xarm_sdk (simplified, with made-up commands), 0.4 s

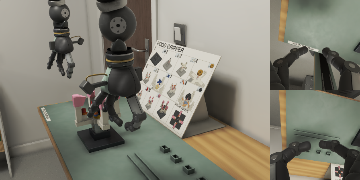R 402 -289 183, 1 0 -100, -28 96 -1, 14, tips 0 -17 129, 23 102 129, 0 15 131, -23 102 129. L 400 293 176, -1 0 -100, 27 -96 0, 30, tips 0 25 145, 23 -103 129, 0 -23 146, -23 -102 129. Base. Camera 172 -856 479, 40 86 -32, 90 -43 -4
right.set_servo_cartesian([401.8, -288.9, 183.1, -179.7, 0.3, -163.7])
right.set_gripper_position(97)
right.move_thumb(0.0, -17.1, 129.1)
right.move_index(23.0, 102.1, 129.3)
right.move_middle(0.0, 15.0, 130.9)
right.move_ring(-23.0, 102.4, 129.4)
left.set_servo_cartesian([399.9, 293.2, 176.4, -179.9, 0.6, 15.5])
left.set_gripper_position(201)
left.move_thumb(0.0, 24.6, 144.5)
left.move_index(23.0, -102.7, 129.0)
left.move_middle(0.0, -22.9, 146.2)
left.move_ring(-23.0, -102.2, 129.5)
base.move(0.0, 0.0, 0.0)

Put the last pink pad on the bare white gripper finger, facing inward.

finish()
